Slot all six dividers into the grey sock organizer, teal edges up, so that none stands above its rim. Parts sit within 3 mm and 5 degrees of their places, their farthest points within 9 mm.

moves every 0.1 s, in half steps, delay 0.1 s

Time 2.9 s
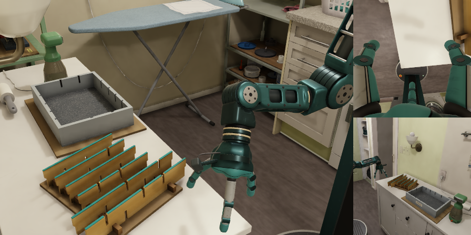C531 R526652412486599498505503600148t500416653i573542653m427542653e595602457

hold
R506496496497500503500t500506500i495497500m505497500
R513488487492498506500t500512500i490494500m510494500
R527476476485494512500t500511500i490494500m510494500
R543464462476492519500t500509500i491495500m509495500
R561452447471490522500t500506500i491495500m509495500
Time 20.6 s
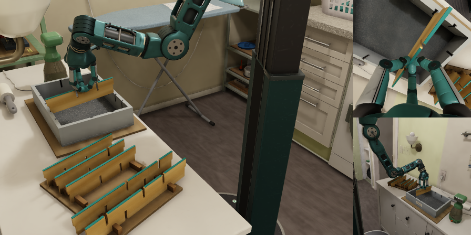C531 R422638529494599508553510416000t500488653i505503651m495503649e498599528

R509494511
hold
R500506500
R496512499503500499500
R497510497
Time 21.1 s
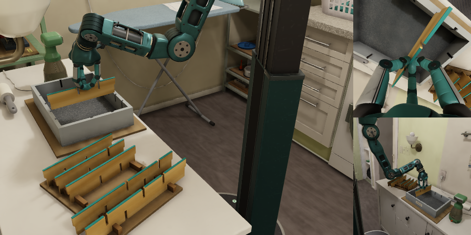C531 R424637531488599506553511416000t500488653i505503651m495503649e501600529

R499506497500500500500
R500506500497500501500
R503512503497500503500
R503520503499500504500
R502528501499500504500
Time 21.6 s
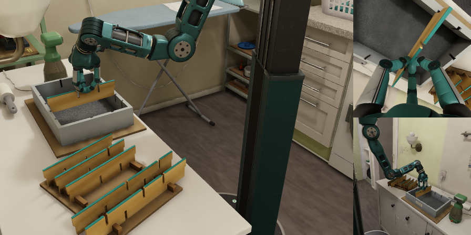C531 R423640531487599505552511416000t500488653i505503651m495503649e502601529

R500528500
R502522501
R502516501
R500512500
R500508500
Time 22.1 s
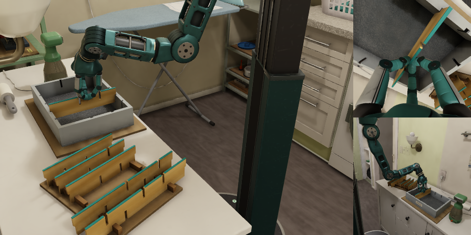C531 R424647531486599505552512416000t500488653i505503651m495503649e504602530

R500506500
R500504500
hold
hold
R501504503496500501500
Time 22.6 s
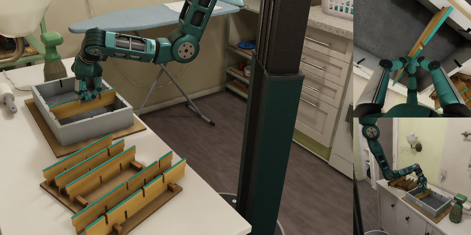C531 R423648531486599505552512416000t500487653i505503651m495503649e504602530

R501504504491500501500
R501510504488500498500
R499514504489500496500
R499520504493500496500
R499524502
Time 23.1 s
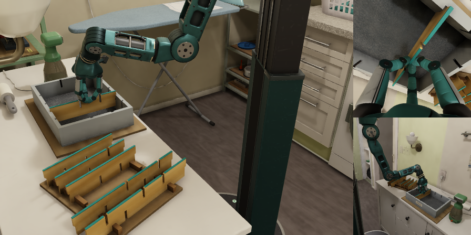C531 R423650532487599497552504415000t500487653i505503651m495503649e504602531

R499524502498500499500
R499522502
R499516502
R502516501
hold
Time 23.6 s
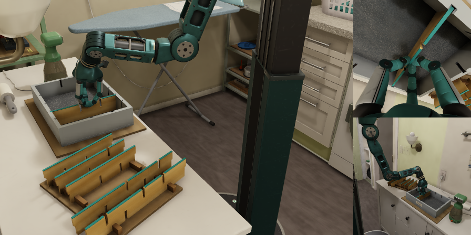C531 R423654532487599495553503415000t500487653i505503651m495503649e504602532

hold
R500510500
R503506499
R503504499
hold
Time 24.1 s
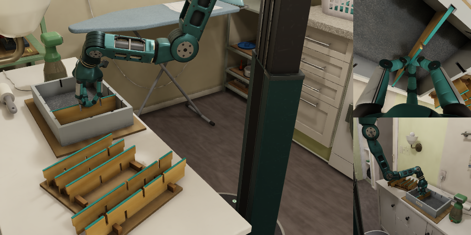C531 R423654532488599496552503415000t500487653i505503651m495503649e504602532

hold
R500500500500500500500
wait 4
R500500500
Rm526485477
Ri471483473m525485477
Rt500522488i479488483m518490485
Rt500507497i495497496m504498496
Rt500499500i503502500m497502500
Rt500499500i504502500m496502500
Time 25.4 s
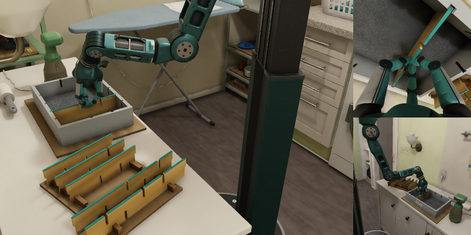C531 R423654532488599496552503415001t500487653i505503651m494503649e504602532

Rt500498499i504502500m496502500
Rt500498499
Rt500495499i508504500m494503501
Rt500491499i511507501m490506502
Rt500493500m491505503
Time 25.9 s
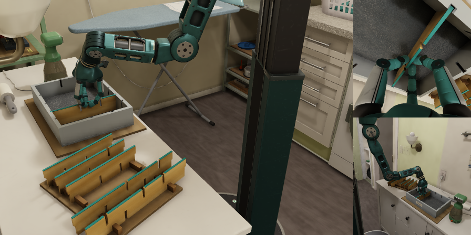C531 R423654532488599496552503415015t500481652i512507651m488507649e504602532

hold
Ri503502501m497502502
R500502500
R501502498t500501500
R501498498
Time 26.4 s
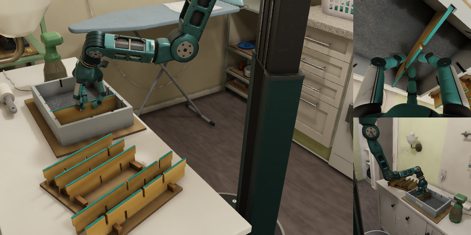C531 R423654532488599496552503415031t500476653i521512652m480512652e504602532

R500492500i499500500
R500484500
R501476498
R503462492500502500500
R507452479497504503500
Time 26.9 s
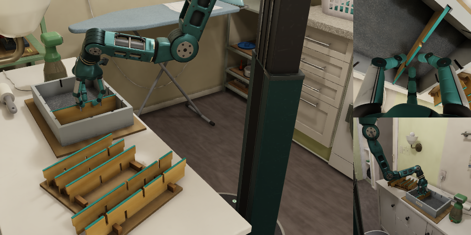C531 R423651532488599496552503415030t500477652i520512652m480512652e504602532

R519460445492508512500
R532476414486512516500
R538490395483516519500
R538498388481516519500
R538502390480516516500
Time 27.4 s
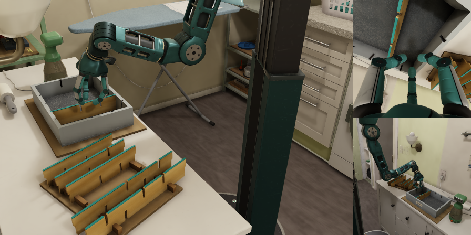C531 R429642514475596488544500410030t500477652i520512652m480512652e510604528

R538504390477514511500
R540508391477514507500
R540508391477514505500
R538506388478512503500
R538506388479512499500
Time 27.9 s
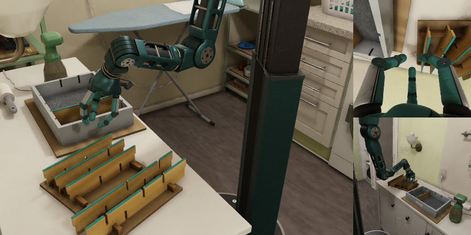C531 R440643480462588473530485406030t500477652i520512652m480512652e516604521

R538504390480512495500
R540502391482512492500
R541496392482512490500
R543492392483512488500
R543496392485512488500
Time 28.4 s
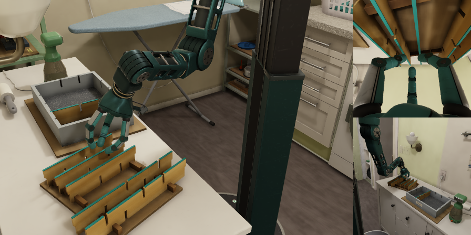C531 R450644452462585464519469407030t500477652i520512652m480512652e513600510

R545500393487514487500
R553506400491518484500
R563510414496520482500
R570514450505520480500
R566514480510520478500
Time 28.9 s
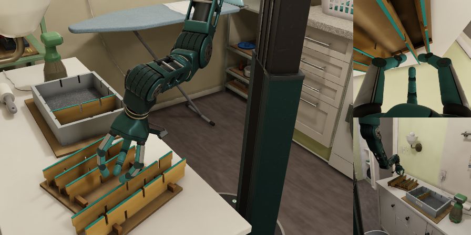C531 R465645425467586461499459409030t500477652i520512652m480512652e511590491

R542518495508512484500
R516520501504504493500
R503514503
hold
hold
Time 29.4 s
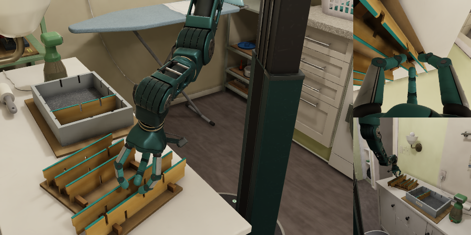C531 R475649422473592470486465407030t500477652i520512652m480512652e512586485

R500500500
R500504500t500503500i497499500m503498500
R501516503t500505500i496498500m504498500
R501526504t500505500i496498500m504497500
R501532504t500505500i496498500m504497500
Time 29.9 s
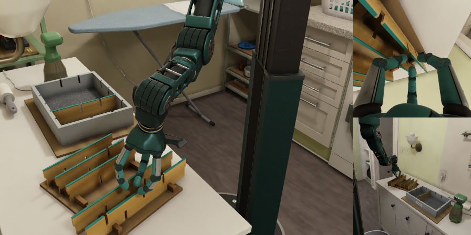C531 R475651423474592470486465407025t500479652i518511652m482511653e512586485

R499530502t500505500i496498500m504497500
R500522500t500505500i496498500m505497500
R500512500t500505500i496498500m505497500
Rt500505500i496497500m505497500
Rt500505500i496497500m505497500
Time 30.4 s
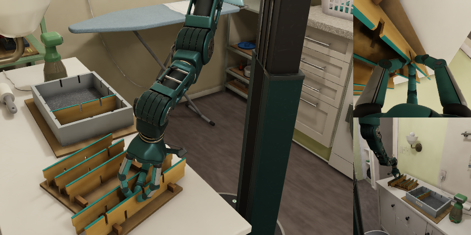C531 R475658423474592470486465407010t500488653i513507653m489507653e512585484

R500500500t500501500i500500499m505497500
Ri500500499m506497499
Rt500507497i490494495m508495495
Rt500518490i477486485m520488484
Rt500526483i466481474m530483473
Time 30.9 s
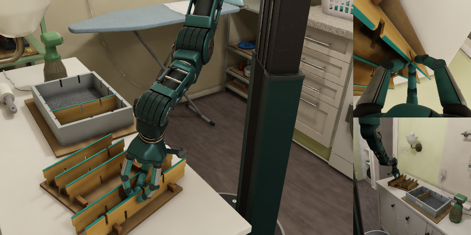C531 R475658423474592470486465407004t500491652i513507653m493504653e512585484

Rt500526482i465480471m531482471
hold
hold
R499486502
R500472500
R498456495
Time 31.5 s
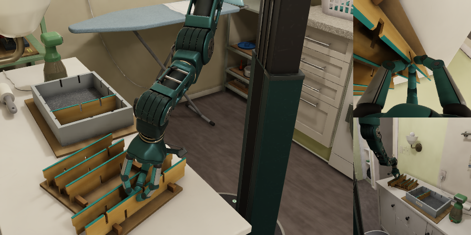C531 R475657423474592469486465407000t500494651i511506652m495503651e512586485

R490440486501498498500
R470430464503490497500
R450430449505480498500
R426438470503468503500
R413452513500460513500
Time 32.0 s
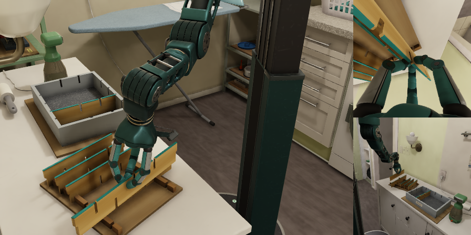C531 R467639415478592469496467406000t500494651i511506652m495503651e505575477

R416470560499460521500
R430484594502464526500
R441494611504470525500
R447498613507472522500
R450498614509474518500
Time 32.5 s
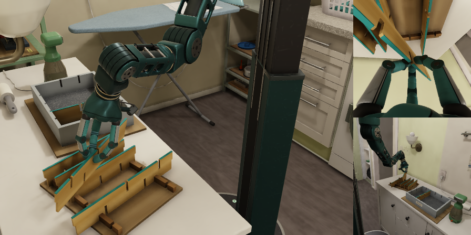C531 R448633432473589463531471409000t500494651i511506652m495503651e504588492

R452498615509476516500
R456496616511478512500
R458492617512478508500
R458492617513478506500
R458494617511476504500
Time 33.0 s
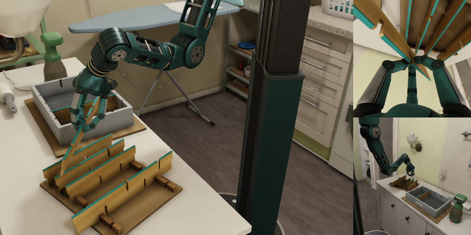C531 R435632464471589464554484417000t500494651i511506652m495503651e507599513

R458494617511476499500
R460494617510476495500
R460496617507474492500
R459496619504472489500
R459496619503472486500
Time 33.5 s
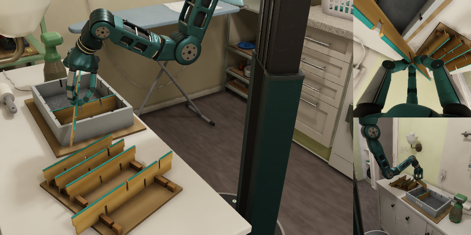C531 R423631500483592466574488433000t500494651i511506652m495503651e502601528

R459500619501472484500
R460504617498472482500
R464506612495472484500
R471512591496476486500
R479520567497484490500
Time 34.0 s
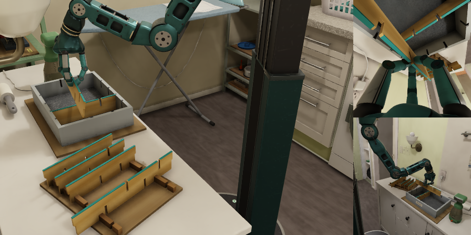C531 R413631531508592462586474455000t500494651i511506652m495503651e485592542

R489524538498492495500
R497522516499496497500
R501516504
R500510500
R500506500
